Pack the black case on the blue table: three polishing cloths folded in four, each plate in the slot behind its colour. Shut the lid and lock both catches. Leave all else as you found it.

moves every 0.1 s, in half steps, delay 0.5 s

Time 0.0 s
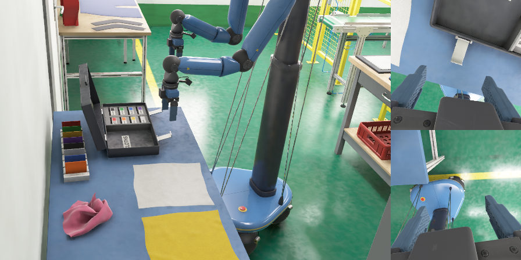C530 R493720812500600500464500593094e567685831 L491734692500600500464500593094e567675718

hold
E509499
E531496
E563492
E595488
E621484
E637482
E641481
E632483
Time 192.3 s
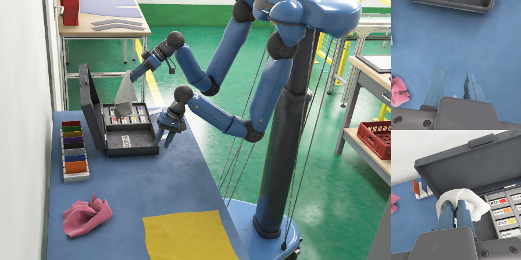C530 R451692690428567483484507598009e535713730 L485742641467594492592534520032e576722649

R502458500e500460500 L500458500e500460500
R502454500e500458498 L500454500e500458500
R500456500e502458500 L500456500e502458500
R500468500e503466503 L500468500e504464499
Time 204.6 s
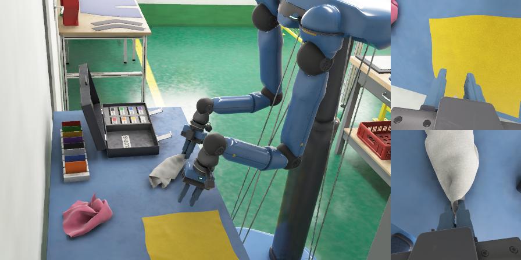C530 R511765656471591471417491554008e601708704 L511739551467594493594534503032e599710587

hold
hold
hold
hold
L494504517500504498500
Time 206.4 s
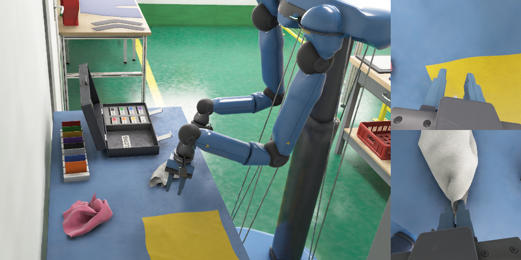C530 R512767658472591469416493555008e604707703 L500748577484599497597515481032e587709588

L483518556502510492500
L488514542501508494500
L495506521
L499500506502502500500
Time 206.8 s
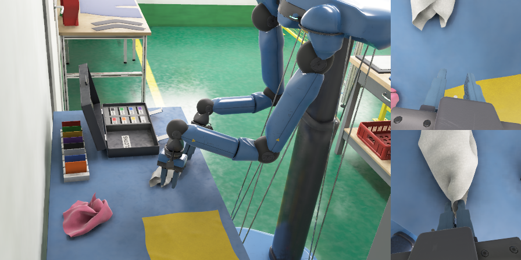C530 R512767658472591469416493555008e604707703 L495753593493600498595506470032e578707591

hold
hold
hold
L499516520500500500497
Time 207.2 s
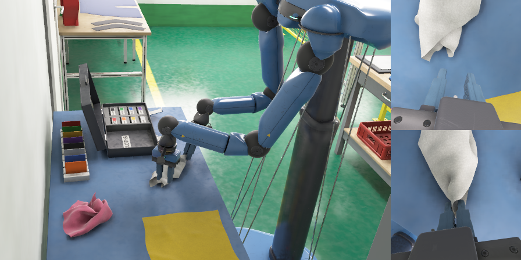C530 R512767658472591469416493555008e604707703 L492757606500600499593500463032e571704595

L499534539
L500542529
L500540510
L500534500
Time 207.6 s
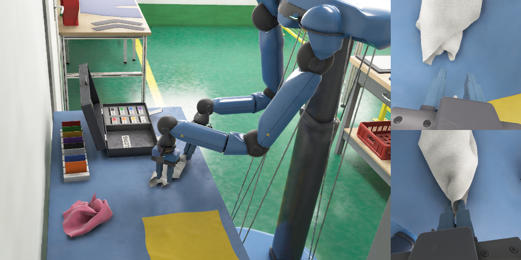C530 R512767658472591469416493555008e604707703 L491757607499600500592501462032e571704595

L500526498
L500516498
L500510500
hold
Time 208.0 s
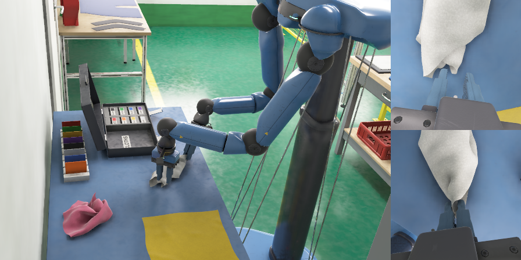C530 R512767658472591469416493555008e604707703 L491764612500600500592500462029e570704597

hold
hold
L500500500
L500500500500500500497
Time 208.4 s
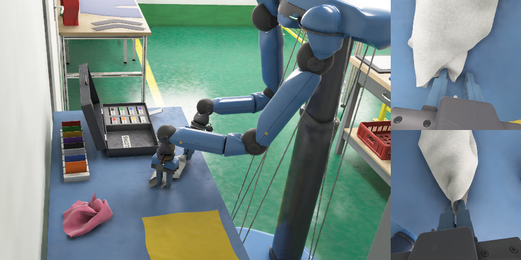C530 R512767658472591469416493555008e604707703 L491770612500600500592500462029e570703597

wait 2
L500500500500500500496
L500500500500500500497
hold
L500498500500500500497
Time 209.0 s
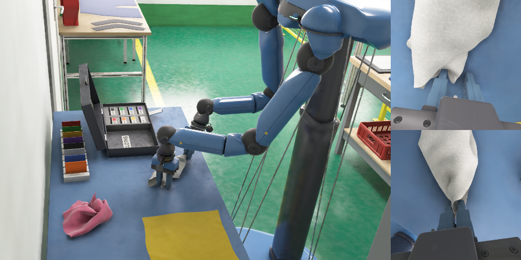C530 R512767658472591469416493555008e604707703 L491771612500600500592501462029e570703597

hold
L500500500500500500497
hold
L500500500500500500497
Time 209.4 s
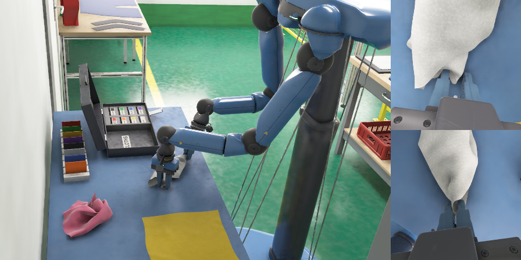C530 R512767658472591469416493555008e604707703 L491771612500600500592500462023e570703597

hold
L500498500500500500497
hold
L500500500500500500497
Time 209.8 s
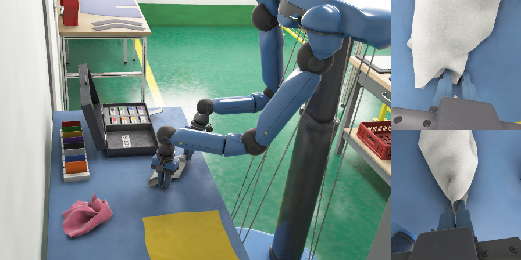C530 R512767658472591469416493555008e604707703 L491771612500600500592500462017e570703597

hold
L500500500500500500497
hold
hold
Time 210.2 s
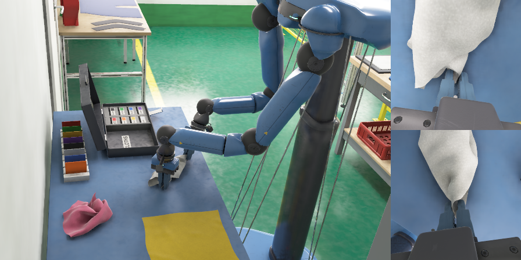C530 R512767658472591469416493555008e604707703 L491770612500600500592500462011e569703597

hold
hold
L502500500500500500508
hold
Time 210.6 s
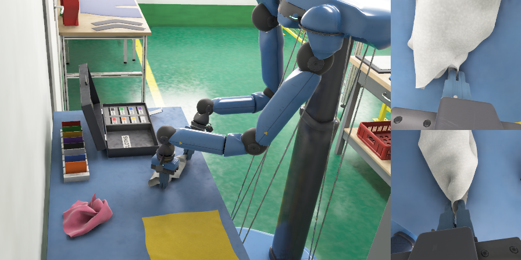C530 R512767658472591469416493555008e604707703 L491771612500600500592500462002e569703597

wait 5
L500500500500500500504
L500498498
L501488496
L502478490
L508470483500496500500
L514466476500492502500
L519470471500486502500
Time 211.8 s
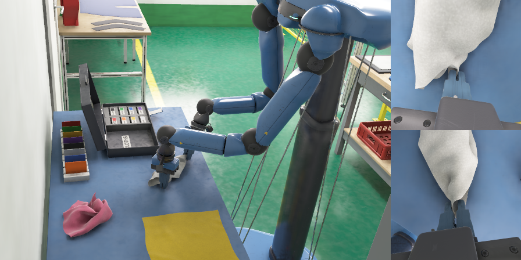C530 R512767658472591469416493555008e604707703 L491771612500600500592500462002e570703597

L524478467500480502500
L527480463499478504500
L527482463501476504500
L527482463501476504500
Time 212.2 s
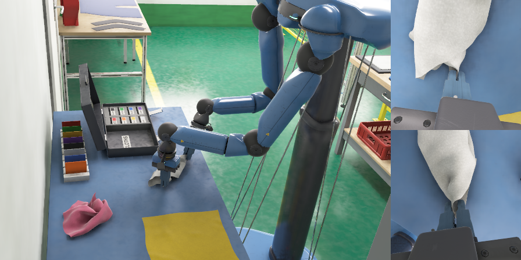C530 R512767658472591469416493555008e604707703 L492765609499600500593501464002e571704596

L527480463499478504500
L529480464499478504500
L528482465499478504500
L521486472499482504500
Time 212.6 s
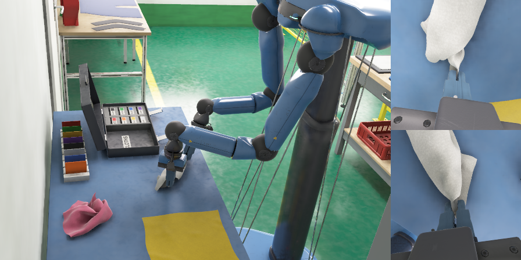C530 R512767658472591469416493555008e604707703 L498760602496600500598504478002e578707593

L516488477500486502500
L509494488
hold
hold
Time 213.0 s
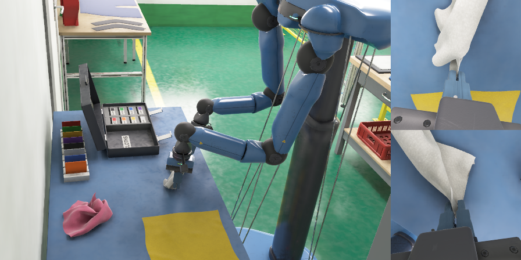C530 R512767658472591469416493554008e604707703 L505755593492600499600508498002e588709590

hold
hold
hold
hold
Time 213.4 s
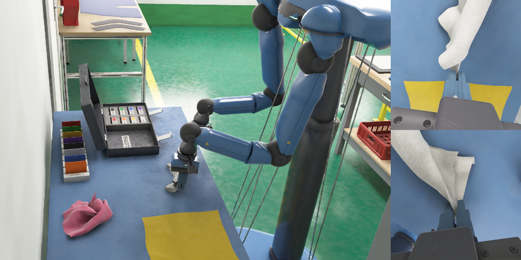C530 R512767658472591468416493554008e604707703 L507754590492600499600509504002e591709590

R502500502500500500520
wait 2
R500500500
hold
L500500500500498502500
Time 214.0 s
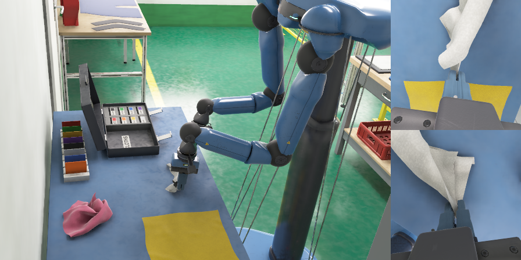C530 R512767658472591468416493554008e604707703 L507754590492600499600508504002e591709590

R500496502
R500482508 L502500500500500500500
R501466515
R497460514503506497500 L500498500
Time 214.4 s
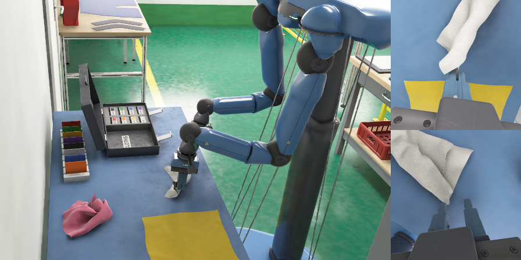C530 R513767658472591468416493554028e604707703 L507754590492600499600508504002e591709590

R490460508506514493500
R481472494506520491500
R475486484509526488500
R472490479509528486500
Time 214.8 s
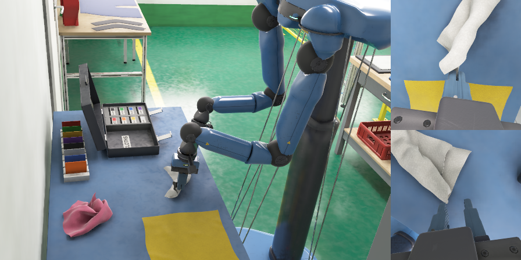C530 R513764660472591468416493554028e604707703 L507754590491600498599509505002e591710590

R472490479509528486500
R474490480509528486500
R474488480509528488500
R474488480509528488500
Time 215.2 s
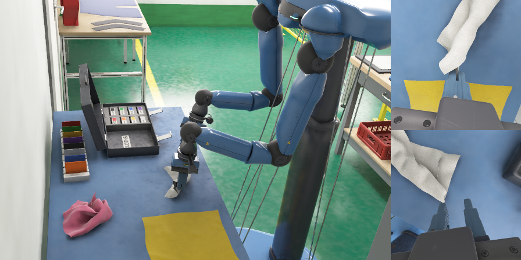C530 R510757660474593475423495564028e601708703 L507754590491600498599509505002e591709590

R476490480509528486500
R478494479507528487500
R481500477504530491500
R483504478500530492500
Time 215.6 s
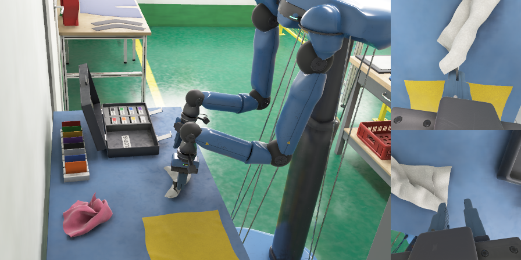C530 R503755655480597488439497579028e587710699 L507754589491600498599509505002e591709590

R485506478500530492500
R485506478500530492500
R485508476500532492500
R485508476498532491500
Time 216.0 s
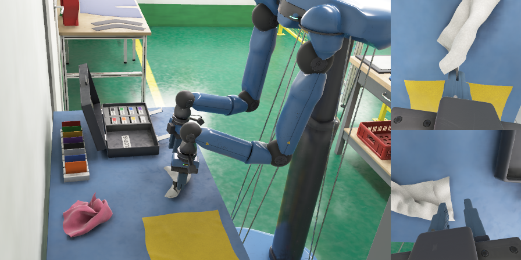C530 R498753650487599497458497591028e575710692 L507754589491600498599509505002e591709590

R486508478498530491500
R488506483499524494500
R491502486501518496500
R495500493500510498500
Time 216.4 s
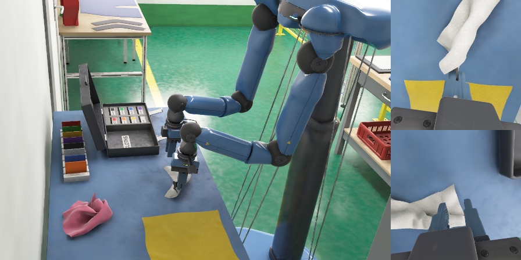C530 R494755646494600500481499598028e567709687 L507754590491600498599509505002e591709590

R498500498
hold
hold
R504502499500508500500
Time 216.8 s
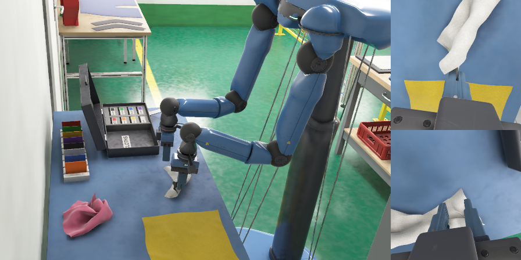C530 R491757641499600500502500600028e560707683 L507754589491600498599509505002e591709590

R507504497500518500500
R509504498500526500500
R511506496500530502500
R512508494502532502500
R511508496502534500500
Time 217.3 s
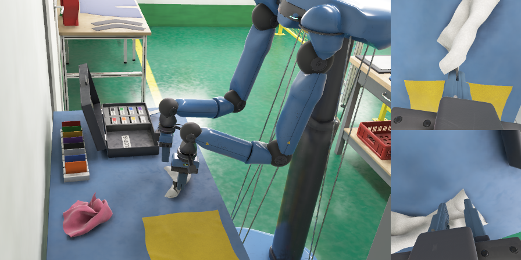C530 R491757640500600500504500600028e559707682 L507754589491600498599509505002e591709590

R511506496502534500500
R511506496502534502500
R511508496500534502500
R513508497500534502500
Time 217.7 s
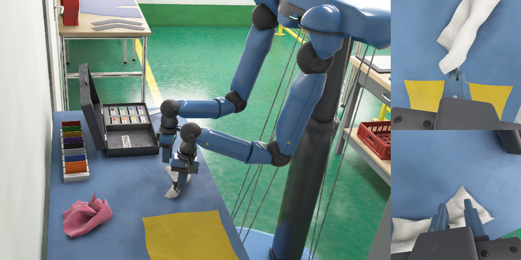C530 R493758640499600500523500597028e560707682 L507754589491600498599509505002e591709590

R512506494502534502500
R512506494502534500500
R511508496500534500500
R513508497500534502500
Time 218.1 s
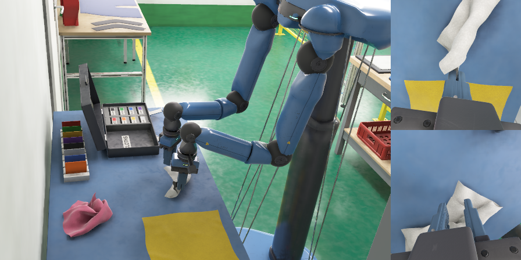C530 R495760639499600502548499588028e562708682 L507754589491600498599509505002e591709590

R513508497502534502500
R511506496502532500500
R509504496500526500500
R507506497500520500500
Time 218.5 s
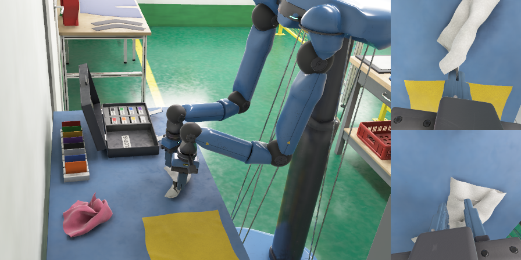C530 R498761638498600503569499572028e563708683 L507754590491600498599509505002e591709590

R504518499
R502528500
R500528500500500502500
R500524500
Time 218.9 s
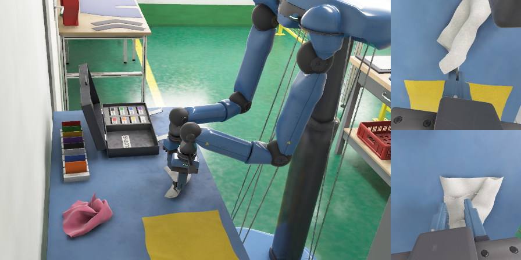C530 R501763637498600504587499549028e565708683 L507754590491600498599509505002e591709590

R500516500
R500508500500500500500
R500504500
hold
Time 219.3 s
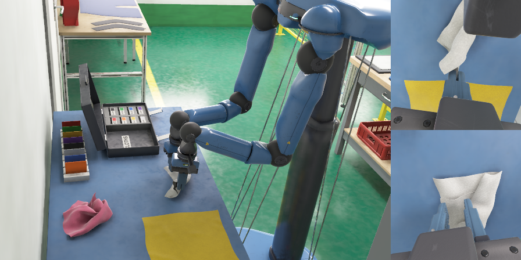C530 R502767637499600505590499544028e565708683 L507754589491600498599509505002e591709590

hold
R500502500500500500497
R500502500500500500508
L500500500
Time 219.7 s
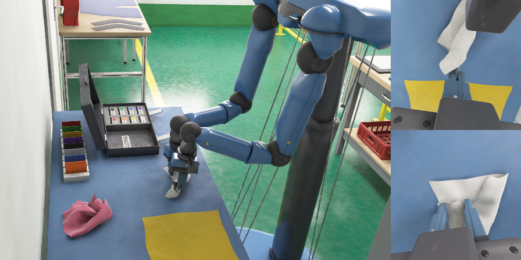C530 R502771637498600505590500544028e565708683 L507754590491600498599509505002e591709590

R500502500500500500497
hold
hold
R500502502500500500508
R500502502500500500497
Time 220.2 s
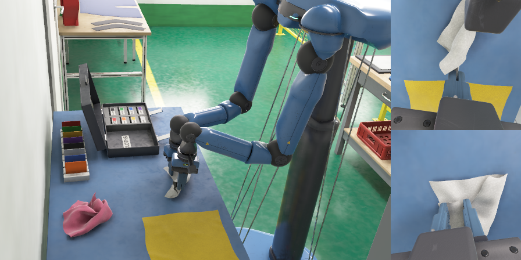C530 R501771636498600505590500544026e565708683 L507754590491600498599509505002e591709590

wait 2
R502502500500500500497
hold
R500502500500500500497
hold
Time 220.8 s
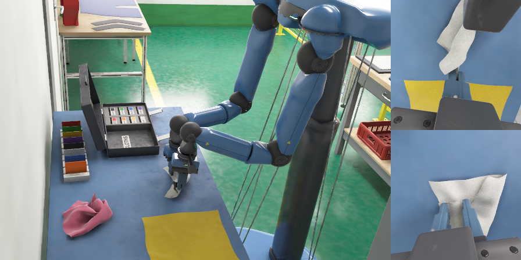C530 R501771636498600504590500544024e565708683 L507754589491600498599509505002e591709590

R500502500502500500497
hold
R500502500500500500497
hold
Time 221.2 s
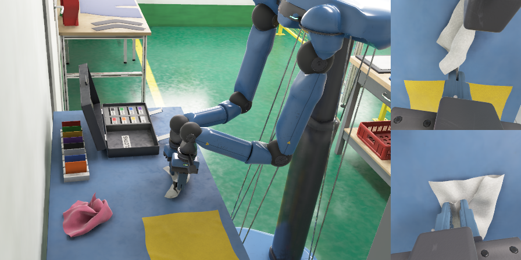C530 R501771637498600504590500543017e565708683 L507754590491600498599509505002e591709590

R500502502500500500497
hold
hold
hold
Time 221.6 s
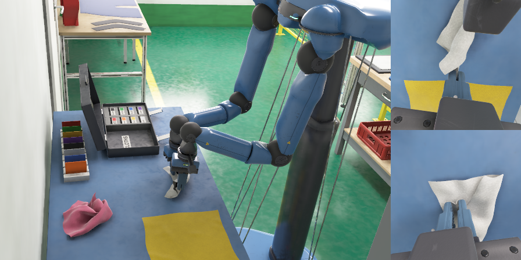C530 R501771636498600505590500543011e565708683 L507754590491600498599509505002e591709590

hold
hold
hold
hold
hold
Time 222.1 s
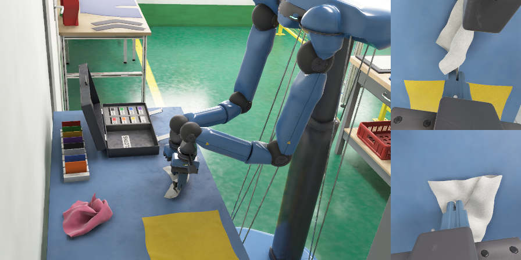C530 R501771636498600505590500543002e565708683 L507754590491600498599509505002e591709590

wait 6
R500500500 L500498500
R498488502499504504500 L498488498499496504500
R493470505496506507500 L495474495500492508500
R488450506494508509500 L495460493499486512500
R486438507493512511500 L496452491499484514500
R486434509493514513500 L496448491500484516500
R484434507493514513500 L492446488500484516500
R482434506493514513500 L484450490498490516500
R482434508493512513500 L475452492496496518500
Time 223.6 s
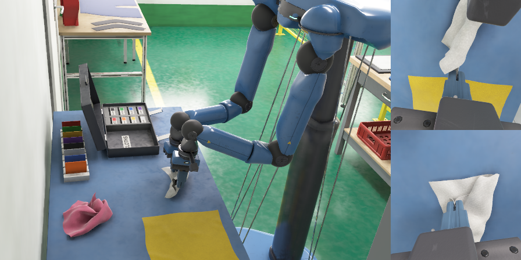C530 R500764637494600502592505539002e567709685 L506748588485599497598515511002e592710590

R480436508493512513500 L471452493494498517500
R478436507493510515500 L470452495496500518500
R472438506494506519500 L471452493496500519500
R466440505495502521500 L471450491496500519500
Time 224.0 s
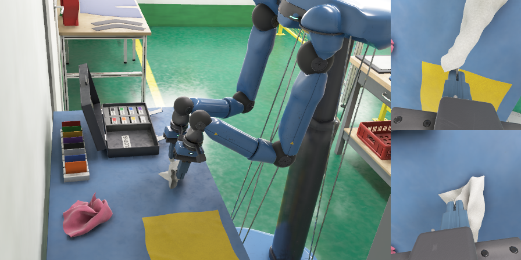C530 R497751639485599498594515530002e568709686 L505738586475597495594525521002e594710590

R460440503495500521500 L473450494496500518500
R460438503495500523500 L473450494496500518500
R460438503497500524500 L470452495496500518500
R460440505497500524500 L468454495496500518500
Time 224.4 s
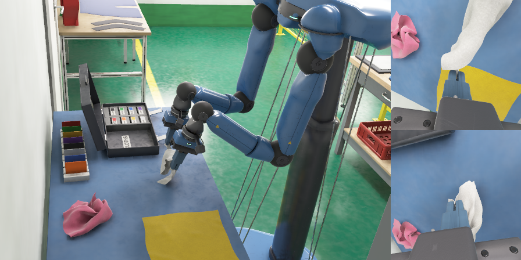C530 R492737640474596494594527521002e568709687 L498727585462592492590539520002e592710590

R460440503495500521500 L468454495496500516500
R460442503496500519500 L468454495497500514500
R456442502496502519500 L466454494497500514500
R457442500496502518500 L466454494497500514500
